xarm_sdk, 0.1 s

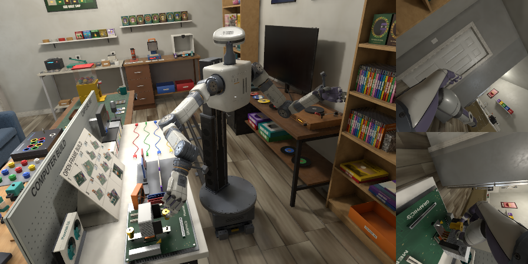R 455 -835 118, -29 -58 -76, 90 -44 -1, 9, tips 15 31 124, 15 65 125, 7 45 63, -10 43 56, -22 42 51. L 622 32 352, -2 -98 17, -98 -1 -19, 96, tips 15 12 123, 21 -106 124, 4 -106 125, -13 -107 122, -28 -104 102. Base. Camera 1048 -1182 740, -68 60 -43, 69 72 -8
right.set_servo_cartesian([454.6, -834.8, 117.6, -179.5, 40.1, 64.3])
right.set_gripper_position(80)
right.move_thumb(15.3, 30.9, 123.7)
right.move_index(15.2, 64.9, 124.9)
right.move_middle(6.8, 45.0, 62.9)
right.move_ring(-10.2, 43.5, 55.6)
right.move_little(-21.9, 42.2, 50.7)
left.set_servo_cartesian([622.1, 31.6, 351.7, -47.9, -75.1, 137.7])
left.set_gripper_position(850)
left.move_thumb(15.0, 12.0, 123.1)
left.move_index(21.1, -105.6, 124.2)
left.move_middle(4.0, -106.2, 125.3)
left.move_ring(-12.6, -106.9, 121.5)
left.move_little(-28.1, -104.4, 102.2)
base.move(0.0, 0.0, 0.0)

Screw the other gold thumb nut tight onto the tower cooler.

right.set_servo_cartesian([449.7, -838.0, 86.5, -180.2, 40.0, 63.9])
right.set_gripper_position(0)
right.move_thumb(16.4, 43.1, 120.2)
right.move_index(17.5, 52.7, 121.2)
right.move_ring(-10.3, 43.7, 55.4)
right.move_little(-21.5, 42.2, 50.7)
left.set_servo_cartesian([621.2, 31.9, 352.2, -48.0, -75.1, 137.7])
base.move(0.1, 0.0, 0.0)
